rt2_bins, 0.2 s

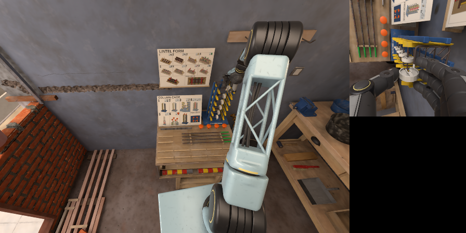R 815 -361 449, 29 -3 -96, 95 -11 29, 39, tips 0 -29 176, 30 24 177, 0 33 179, -30 24 177. Base. Camera 19 190 1079, 67 -11 -74, -16 -99 0

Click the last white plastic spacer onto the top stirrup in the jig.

0 140 126 128 128 128 128 215 128 128 128 128 128 128 128 128 128 128 128 128 128 128 128
